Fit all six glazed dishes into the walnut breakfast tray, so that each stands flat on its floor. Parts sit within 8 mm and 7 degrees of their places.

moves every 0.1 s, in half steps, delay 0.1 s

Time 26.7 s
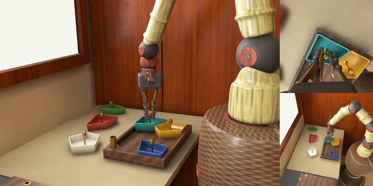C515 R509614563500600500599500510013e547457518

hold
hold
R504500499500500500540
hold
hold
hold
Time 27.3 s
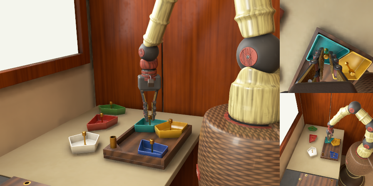C515 R509615563500600500599500510014e546458519

hold
R501496497
hold
hold
hold
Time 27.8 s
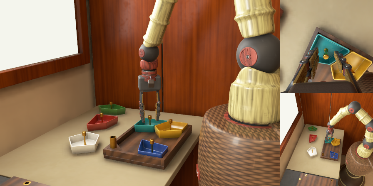C515 R509616563500600500599500510052e546458519

hold
R500494500
R497478503
R491458510500498500500
R480440527500496500500
R470436544500494500500
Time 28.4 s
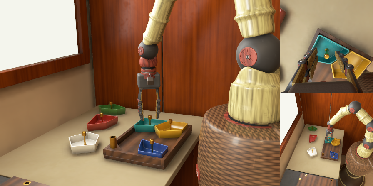C515 R508612564500600500599500511054e547457518

R456446564500494500500
R447462576500494500500
R442478584500496500500
R442490584500496500500
R442500584500494500500
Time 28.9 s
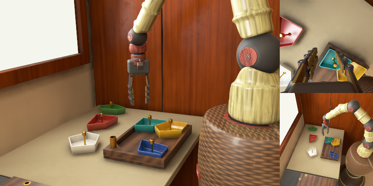C515 R496601581500600500599500516054e544458523

R442506584503494501500
R442510584503494501500
R441512582503494501500
R441512582503494501500
R442512584503494503500
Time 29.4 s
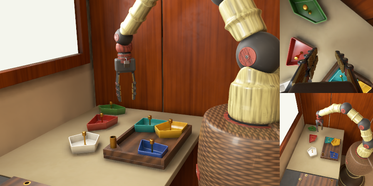C515 R481604603501600499598499521054e534473537

R442514584
R444514583501496502500
R447514576501494502500
R453514567503494501500
R465510550503496501500
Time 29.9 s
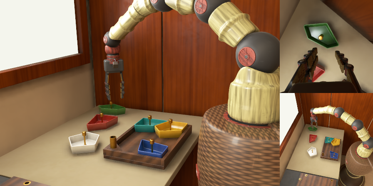C515 R466608625501600499597500525054e525495550

R478506532503496501500
R491500516
hold
hold
hold
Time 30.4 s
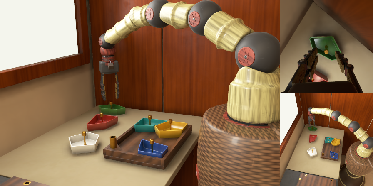C515 R460611634501600500596500528054e522507554

R501514497501500502460
R500532500501500502460
R502542499500500500460
R502534499
R503522497501500502460
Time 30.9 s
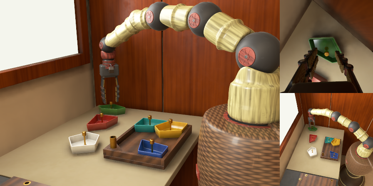C515 R460616634500600500596500528050e521511555

R503510497501500502460
R503500497500500500465
R503498497
hold
hold
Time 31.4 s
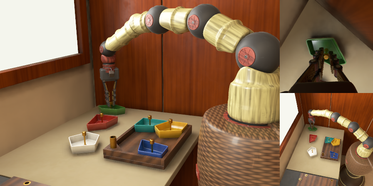C515 R460620634500600500596500528014e521513556

hold
hold
hold
hold
R504496494
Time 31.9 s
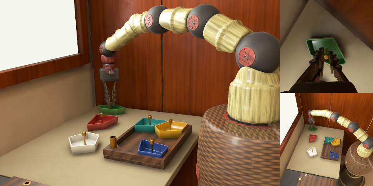C515 R460620634500600500596500528014e521513556

hold
hold
hold
R505478490501502502500
R507458480501506502500
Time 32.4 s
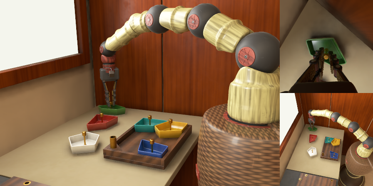C515 R460620634500600500596500528014e521513555

R510430464502512499500
R515420443500518500500
R518424423500520500500
R522438406499520498500
R525456396499520498500
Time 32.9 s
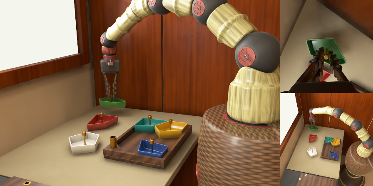C515 R463606623499600501599501517014e524492547

R525470392497522499500
R526482389497522499500
R526488389497520499500
R526494389497520499500
R526494389498520501500
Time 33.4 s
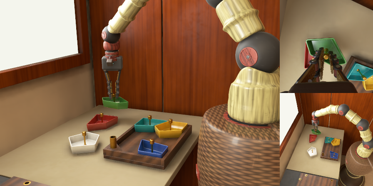C515 R469600596500600501600500498014e530471531

R526494389498520501500
R528494389497520499500
R526494388497520499500
R526496389497520499500
R526496389500520500500
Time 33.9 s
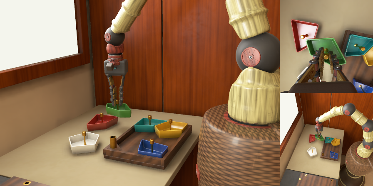C515 R475600567500600501598501480014e535459516

R526496389500520500500
R526496389498520501500
R526498389497520499500
R526504389497522499500
R525508392497522499500
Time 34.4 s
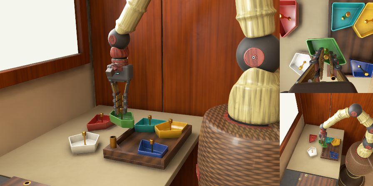C515 R481600539500600501593501463014e540451501

R526512398498520501500
R522512410498518501500
R518512433498516501500
R511510455497514499500
R505506479
